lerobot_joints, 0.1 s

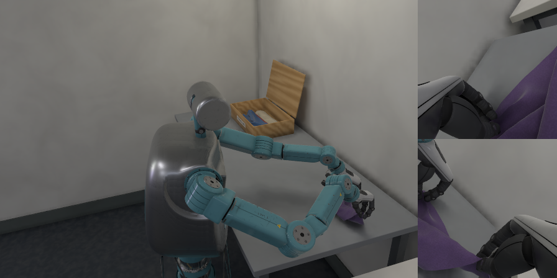R joints 68 20 -57 80 30 -66 37, 663 -90 87, 13 3 -99, 97 22 14, 0, tips 14 42 124, 22 50 125, 2 46 125. L joints 71 6 -47 41 36 -54 10, 712 114 15, 0 0 -100, -97 26 0, 3, tips 15 -37 124, 21 -56 125, 4 -54 125. Torso joints 261. Base. Camera 89 -1090 963, 2 90 -44, 99 -6 -8
{"right_j1.pos": 67.9, "right_j2.pos": 19.7, "right_j3.pos": -57.0, "right_j4.pos": 79.7, "right_j5.pos": 30.4, "right_j6.pos": -65.8, "right_j7.pos": 37.3, "right_grip.pos": 0, "right_thumb_x.pos": 14.0, "right_thumb_y.pos": 41.7, "right_thumb_z.pos": 124.3, "right_index_x.pos": 21.5, "right_index_y.pos": 50.4, "right_index_z.pos": 125.4, "right_middle_x.pos": 2.4, "right_middle_y.pos": 46.4, "right_middle_z.pos": 125.1, "left_j1.pos": 70.6, "left_j2.pos": 5.6, "left_j3.pos": -46.6, "left_j4.pos": 40.7, "left_j5.pos": 35.8, "left_j6.pos": -54.0, "left_j7.pos": 10.5, "left_grip.pos": 3, "left_thumb_x.pos": 15.1, "left_thumb_y.pos": -37.3, "left_thumb_z.pos": 124.4, "left_index_x.pos": 20.7, "left_index_y.pos": -56.0, "left_index_z.pos": 125.1, "left_middle_x.pos": 3.9, "left_middle_y.pos": -54.4, "left_middle_z.pos": 125.0, "t1.pos": 261.0, "forward.pos": 0.0, "left.pos": 0.0, "turn_left.pos": 0.0}

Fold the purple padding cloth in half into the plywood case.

{"right_j1.pos": 68.0, "right_j2.pos": 19.6, "right_j3.pos": -57.0, "right_j4.pos": 79.5, "right_j5.pos": 30.5, "right_j6.pos": -65.8, "right_j7.pos": 37.2, "right_grip.pos": 0, "right_thumb_x.pos": 18.5, "right_thumb_y.pos": 70.4, "right_thumb_z.pos": 110.4, "right_index_x.pos": 19.6, "right_index_y.pos": 32.6, "right_index_z.pos": 116.8, "right_middle_x.pos": 4.6, "right_middle_y.pos": 36.9, "right_middle_z.pos": 119.5, "left_j1.pos": 70.4, "left_j2.pos": 5.4, "left_j3.pos": -46.7, "left_j4.pos": 40.0, "left_j5.pos": 35.8, "left_j6.pos": -53.9, "left_j7.pos": 10.2, "left_grip.pos": 0, "left_thumb_x.pos": 15.1, "left_thumb_y.pos": -42.3, "left_thumb_z.pos": 124.4, "left_index_x.pos": 20.8, "left_index_y.pos": -52.6, "left_index_z.pos": 125.3, "left_middle_x.pos": 3.9, "left_middle_y.pos": -50.7, "left_middle_z.pos": 125.1, "t1.pos": 260.7, "forward.pos": -0.1, "left.pos": 0.0, "turn_left.pos": 0.0}
